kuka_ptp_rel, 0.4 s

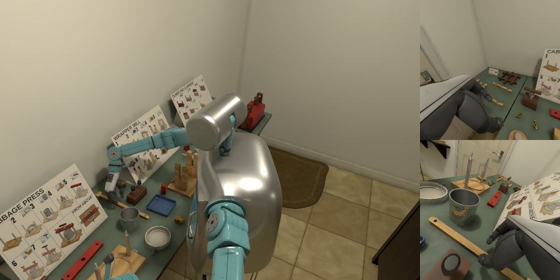R joints 53 41 -60 55 101 -68 -59, 482 -293 51, -28 4 -96, 46 88 -10, 15, tips 15 26 124, 15 68 126, 6 44 74. L joints 37 90 -43 129 49 -48 95, 449 347 277, 25 -43 -87, -87 -50 0, 26, tips 15 -19 124, 15 -75 125, 6 -44 74. Torso joints 403. Base. Camera 156 817 1175, -7 -82 -56, -100 4 7

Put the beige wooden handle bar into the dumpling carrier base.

R: PTP_REL {A1 -0.05, A2 0.11, A3 0.08, A4 -0.05, A5 0.05, A6 -0.08, A7 -0.16}
R: GRIP(14.7)
L: GRIP(26.0)
